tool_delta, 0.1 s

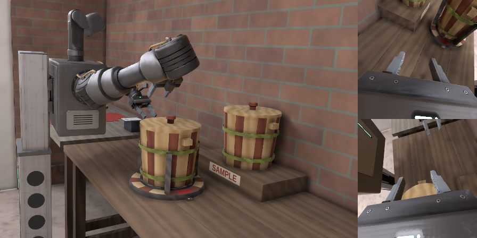R -74 181 1399, -37 70 61, 85 0 52, 64. L -132 335 1734, 59 59 -56, -69 0 -72, 62. Base. Camera 1311, 1 20 98, 100 -6 0

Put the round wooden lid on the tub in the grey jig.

done
